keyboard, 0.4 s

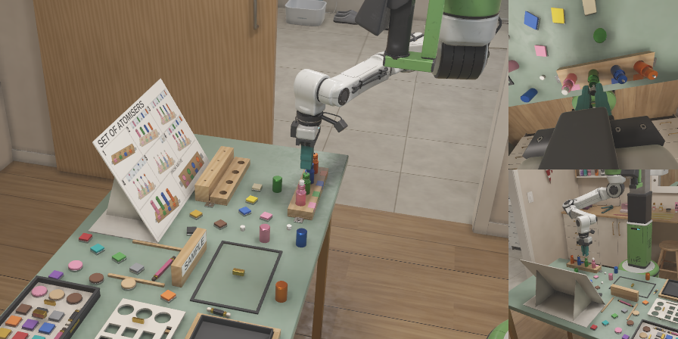R 156 884 1608, 0 100 0, 26 0 97, 12. Base. Camera 1804, 1 49 87, 100 -2 0

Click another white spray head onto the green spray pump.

> d1 f20 s1 x12
